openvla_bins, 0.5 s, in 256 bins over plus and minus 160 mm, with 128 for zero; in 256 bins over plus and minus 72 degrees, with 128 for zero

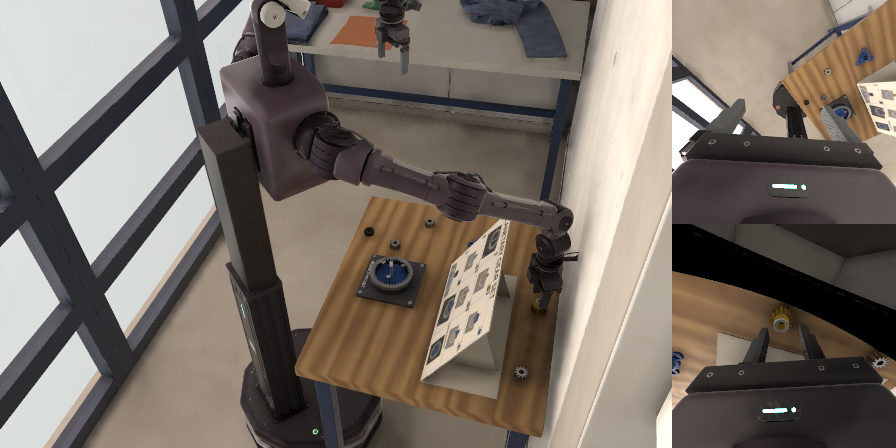R 553 197 1732, 7 73 68, 10 68 -73, 44. L 166 -477 1883, 7 73 68, 49 57 -66, 110. Base. Camera 1428, -7 -73 -68

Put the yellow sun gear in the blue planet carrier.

128 129 128 128 128 128 101 128 128 128 128 128 128 255 128 128 128
